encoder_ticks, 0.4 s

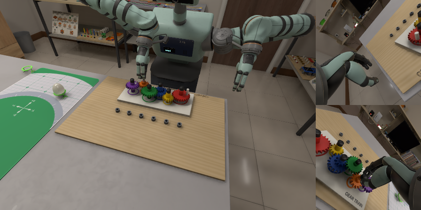R joints 152 62 -101 129 -125 89 -105, 516 -68 101, 0 -1 -100, 100 -1 0, 11, tips 13 26 104, 20 51 106, 6 49 106. L joints 81 116 -31 135 115 -81 79, 497 296 126, 1 0 -100, -100 1 -1, 35, tips 13 -15 104, 20 -63 106, 5 -63 106. Torso joints 37. Base. Camera 1075 151 482, -71 -19 -67, -29 96 3
3779,2758,900,3519,624,3055,849,11,13,26,104,20,51,106,6,49,106,2970,3368,1699,3587,3352,1124,2944,35,13,-15,104,20,-63,106,5,-63,106,37,0,0,2048

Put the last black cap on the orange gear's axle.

3767,2761,899,3522,620,3046,856,0,14,31,103,20,49,105,5,46,104,2970,3368,1699,3587,3352,1124,2943,35,13,-15,105,20,-63,106,5,-63,106,37,0,0,2048
